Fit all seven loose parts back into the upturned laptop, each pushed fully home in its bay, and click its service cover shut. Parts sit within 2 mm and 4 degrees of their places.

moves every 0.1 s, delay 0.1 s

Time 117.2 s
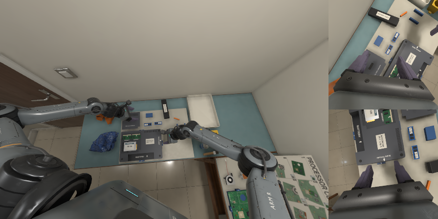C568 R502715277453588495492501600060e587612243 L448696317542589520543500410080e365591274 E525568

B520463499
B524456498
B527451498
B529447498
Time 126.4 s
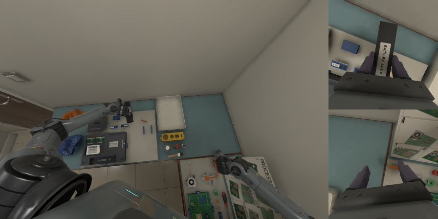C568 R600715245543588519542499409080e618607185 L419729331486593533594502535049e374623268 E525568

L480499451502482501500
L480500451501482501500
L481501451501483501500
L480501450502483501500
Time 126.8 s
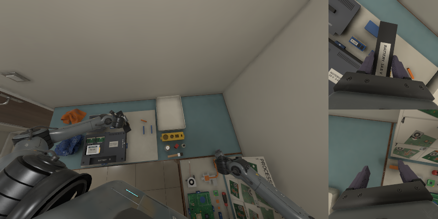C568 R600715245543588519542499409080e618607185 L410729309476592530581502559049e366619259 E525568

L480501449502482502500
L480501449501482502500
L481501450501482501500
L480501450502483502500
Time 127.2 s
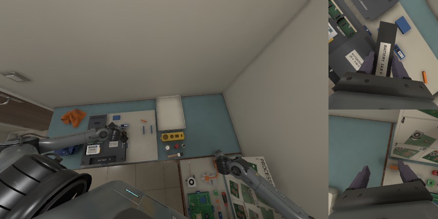C568 R600715245543588519542499409080e618607185 L403729289467591525564502577049e362616253 E525568

L480502449502483502500
L481502449501482502500
L481503449501482502500
L482503449501483502500
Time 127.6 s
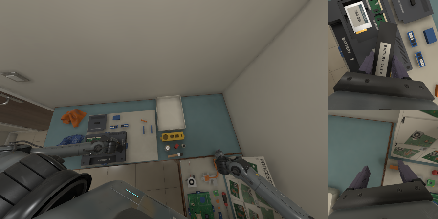C568 R600715245543588519542499409080e618607185 L394730267459589517540501592049e358613246 E525568

L481503449500483502500
L481503449500483502500
L481504449501483502500
L482504451501483502500e499498474
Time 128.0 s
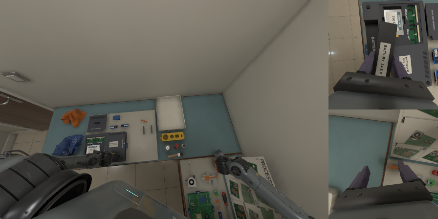C568 R600715245543588519542499409080e618607185 L385732244453588506514501599049e357612238 E525568

L484506457500485502500e500500473
R500500500 L488508465500488502500
L492512480500493501500
L496514490500496500500
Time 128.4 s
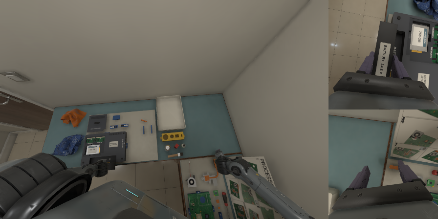C568 R606710249543588519542499409080e624603189 L384732228450587496492500600049e363608228 E525568

L499514496
L501513499
L500509500
L500505500
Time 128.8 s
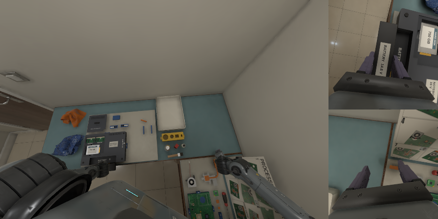C568 R606710249543588519542499409080e624603189 L384738227450587495490500600049e366612227 E525568

L500502500
hold
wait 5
L499502500
L499504499499500500500
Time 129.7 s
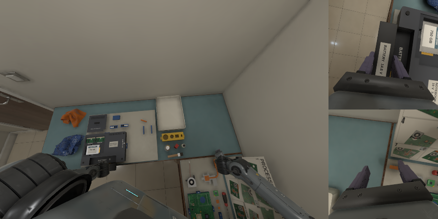C568 R606710249543588519542499409080e624603189 L384739227450587495490500600049e366613226 E525568

L500504499
L500503500499500500500
L499502501
L499500503
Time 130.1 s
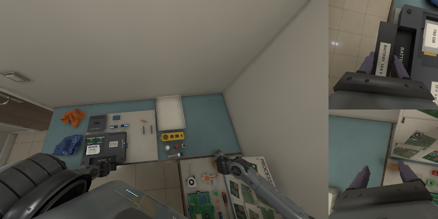C568 R606710249543588519542499409080e624603189 L384741227451587494491502600049e367614226 E525568

L500499506
L500500506
L500500504
L499500503
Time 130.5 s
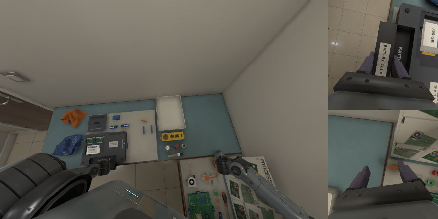C568 R606710249543588519542499409080e624603189 L384741229451587494490502600049e367614226 E525568

L499500504
L499500505
L499499507500500501500
L499499509
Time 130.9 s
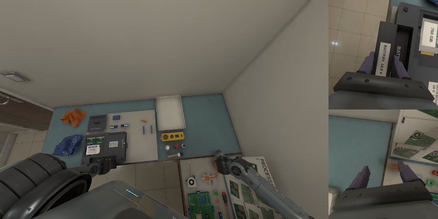C568 R606710249543588519542499409080e624603189 L384741230451587494491502600049e367614226 E525568

L499499512
L498499514
L498500514
L498500513
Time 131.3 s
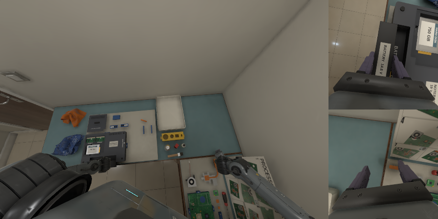C568 R606710249543588519542499409080e624603189 L383741233451587493491503600049e368614226 E525568

L499499510
hold
hold
hold
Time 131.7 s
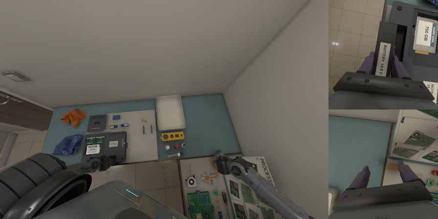C568 R606710249543588519542499409080e624603189 L383741234451587493491503600049e368614226 E525568

hold
L499499506
L499500504
L499499502
L499500501501500501510
L499500501501500501509
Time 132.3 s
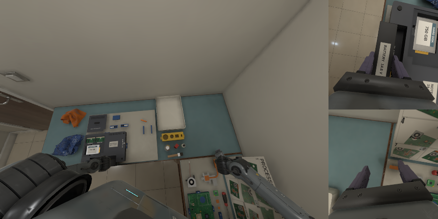C568 R606710249543588519542499409080e624603189 L383741234451587493491502600049e368614226 E525568

hold
hold
L500500499500500500500
L501497499
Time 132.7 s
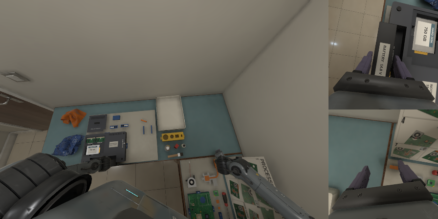C568 R606710249543588519542499409080e624603189 L383741234450587494491501600059e368615226 E525568

L500493500
L500489500
L500487498500500500460
L501489495500500500460
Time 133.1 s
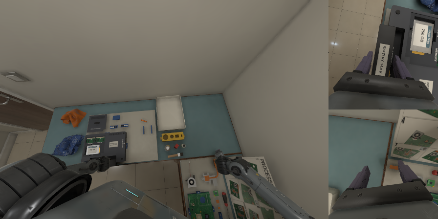C568 R606710249543588519542499409080e624603189 L383737234450587494491501600044e366611226 E525568

L500492492500500500460
L501496489500500500470
L501499487
L501500486501500500500
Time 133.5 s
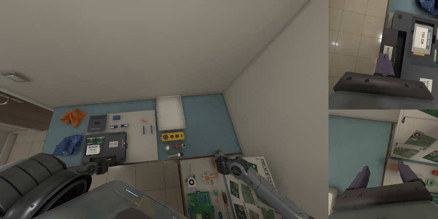C568 R606710249543588519542499409080e624603189 L383735230450587494491501600000e364609226 E525568

L501501486
L501503489
L501507492
L501512495
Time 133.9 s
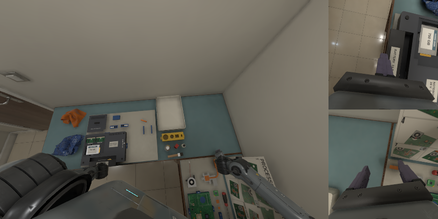C568 R606710249543588519542499409080e624603189 L384736225450587495491500600000e365610227 E525568

L501514497
L501512499
L500508500
L500504502
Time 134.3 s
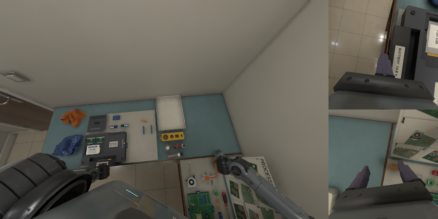C568 R606710249543588519542499409080e624603189 L384741224450587495491500600000e367614226 E525568

L500501504
L499500508
L498500510
L498500510
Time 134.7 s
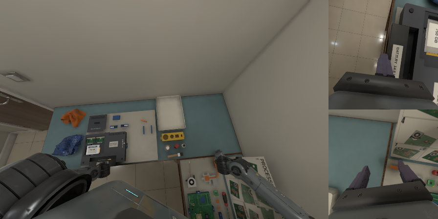C568 R606710249543588519542499409080e624603189 L384742226450587495491501600000e368615226 E525568

L498500514
L498499518
L497500520
L497500519
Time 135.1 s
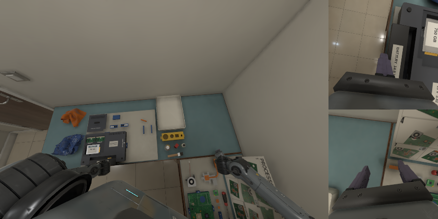C568 R606710249543588519542499409080e624603189 L384742228451587493491502600000e368614226 E525568

L498500519
L498500518
L498500517
L498500515
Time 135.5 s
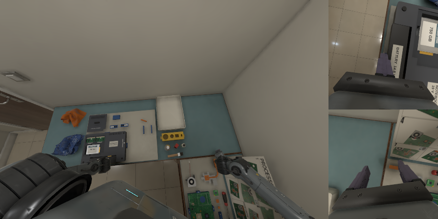C568 R606710249543588519542499409080e624603189 L383742232451587493490502600000e368615226 E525568

L498500513
hold
hold
L499500510
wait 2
L499500509
L499500507
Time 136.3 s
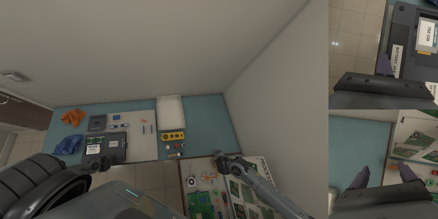C568 R606710249543588519542499409080e624603189 L383742233451587493490502600000e368615226 E525568

L499500504
L499498500
L500494498
L500489496
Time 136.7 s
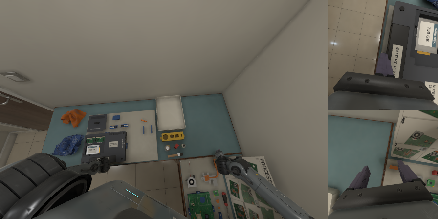C568 R606710249543588519542499409080e624603189 L383741232450587495491501600000e367614227 E525568

L501484498500502500500
L501479505500504499540
L502478518499510497540
L502481529498517496540
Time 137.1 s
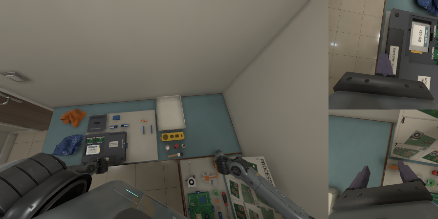C568 R606710249543588519542499409080e624603189 L384732235452588498499501600000e362607231 E525568

L504488542498523495540
L505493551498528494540
L505496554498531494540
L506497555499532495540
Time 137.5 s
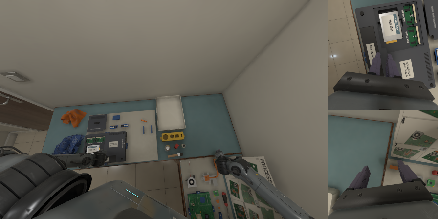C568 R606710249543588519542499409080e624603189 L386728256462592513539503592033e360600247 E525568

L506499555500532496540
L506500555501532498532
L505501555502533499500
L506502554503532500500
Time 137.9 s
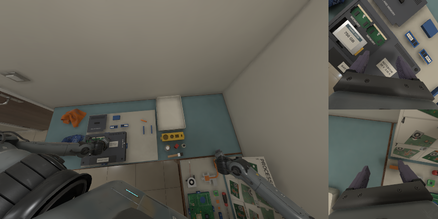C568 R606710249543588519542499409080e624603189 L388728278475593528574501567080e360597256 E525568

L506503553505531501500
L506505551506530502500
L505509543505526503500
L504512533504520502500
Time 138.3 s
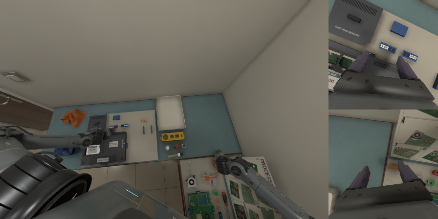C568 R606710249543588519542499409080e624603189 L391731303490589544598500522080e363600261 E525568

L503514520503512501500
L501514510502506501500
L500512503
L500507500
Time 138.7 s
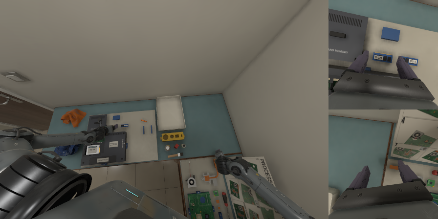C568 R606710249543588519542499409080e624603189 L391737309495588547600501509080e365606260 E525568

L499503499
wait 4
L500500500
hold
hold
L500502500
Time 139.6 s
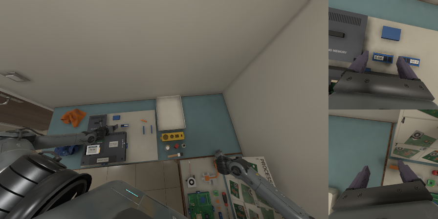C568 R606710249543588519542499409080e624603189 L391737309495588547600501509080e366606260 E525568

L501504500
L502506500500500499500
L501508500
L500509500
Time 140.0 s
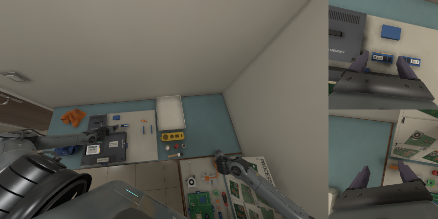C568 R606710249543588519542499409080e624603189 L392740309496588547600500509080e367609259 E525568

L501509500
L500507501
L500505500
hold
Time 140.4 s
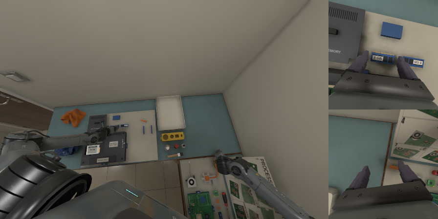C568 R606710249543588519542499409080e624603189 L392743309496588547600500509080e369612258 E525568

hold
L500500501500500500485
hold
L500500500
hold
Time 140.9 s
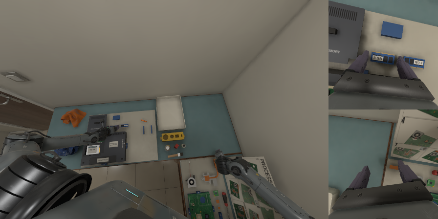C568 R606710249543588519542499409080e624603189 L392744309496588547600500509080e369612258 E525568

hold
hold
hold
hold
hold
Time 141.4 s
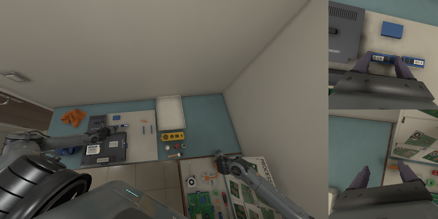C568 R606710249543588519542499409080e624603189 L392743309496588547600500509067e369612258 E525568

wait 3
L500498500
L500495500
L500490500
L499485499
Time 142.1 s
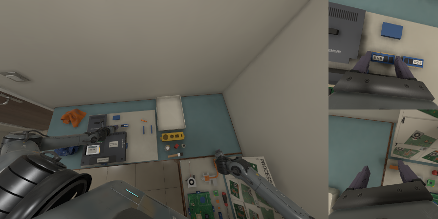C568 R606710249543588519542499409080e624603189 L392741309496588547600500509067e368610259 E525568

L496480495498500500500
L491478489496500499500
L482482479493500499500
L475489469490500499500
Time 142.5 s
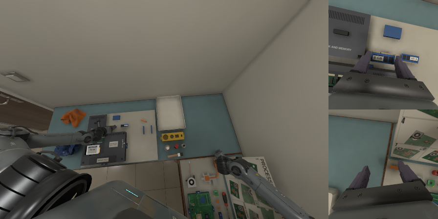C568 R606710249543588519542499409080e624603189 L387732304496591542600500510067e362598262 E525568

L470494461487500499500
L467498458485500498500
L470502463487500498500
L477505471490500499500
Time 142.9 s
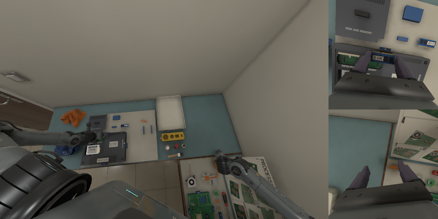C568 R606710249543588519542499409080e624603189 L375731288498597525600499510067e360590264 E525568

L486509481493500500500
L492511490496500500500
L497510496
L499506499
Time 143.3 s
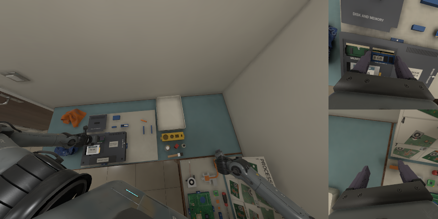C568 R606710249543588519542499409080e624603189 L370735281499599516600499510067e360590263 E525568

L501503500
hold
hold
hold
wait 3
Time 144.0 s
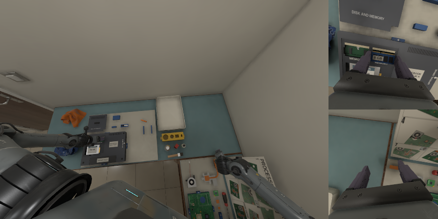C568 R606710249543588519542499409080e624603189 L370736281499599516600500510067e360592263 E525568

L499500501500500502500
L499501501500501503500
L500502500501501503500
L500503499501500503500
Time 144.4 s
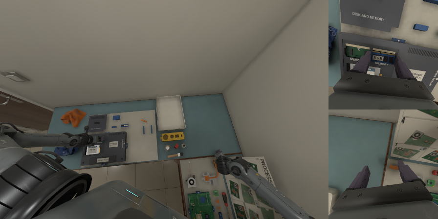C568 R606710249543588519542499409080e624603189 L369736281496598517600503509067e360593263 E525568

L499504500
L500504501
L501502500
L502501500
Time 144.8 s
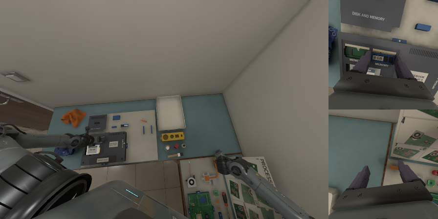C568 R606710249543588519542499409080e624603189 L369738281494598517599504509067e361594262 E525568

L502501500500500499500
L501501500500500498500
L500501500500500497500
L499502500500500497500
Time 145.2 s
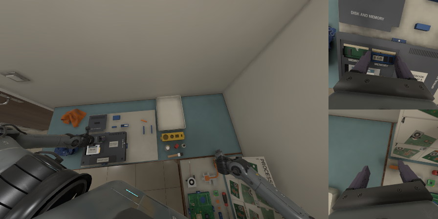C568 R606710249543588519542499409080e624603189 L370738281496598517600502509067e361595262 E525568

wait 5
L500500500500500500509
hold
hold
hold
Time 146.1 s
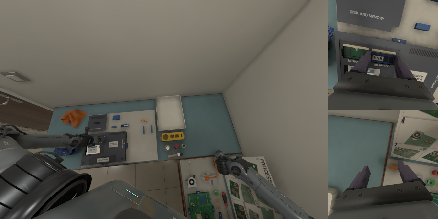C568 R606710249543588519542499409080e624603189 L370739281498598517600500509067e361595261 E525568

hold
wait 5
L500498500501500500500
L500497500502500500460
L500498501504500500460
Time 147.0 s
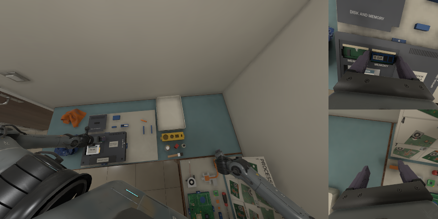C568 R606710249543588519542499409080e624603189 L370738281498598518600500509076e361595261 E525568

L500499502506500501460
L500499501507500501500
L500499501509500501469
L500500502509500500500
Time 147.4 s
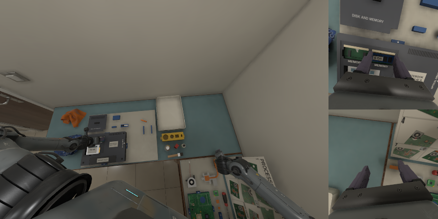C568 R606710249543588519542499409080e624603189 L370738282497597526600500509050e360595260 E525568

L500501502508500500500
L499503501
L500505500502500500500
L501505501
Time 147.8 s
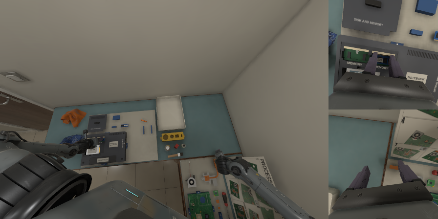C568 R606710249543588519542499409080e624603189 L369738282497593536600500509034e361599256 E525568

L500504501
hold
L500502502
L499502504
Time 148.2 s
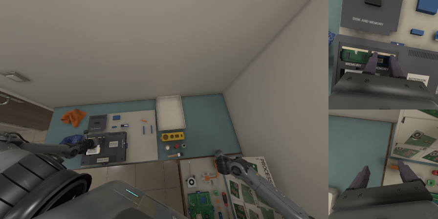C568 R606710249543588519542499409080e624603189 L369740283497593537600500509034e361600256 E525568

L499501506
L500502506
hold
L500501503
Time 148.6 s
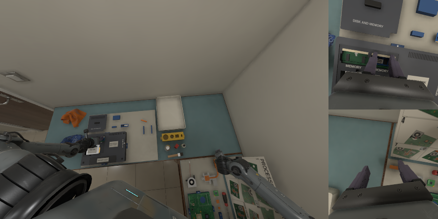C568 R606711249543588519542499409080e624603189 L369740284497593536600500509034e361599256 E525568

L500501503501500500500
hold
L501502501
hold
hold
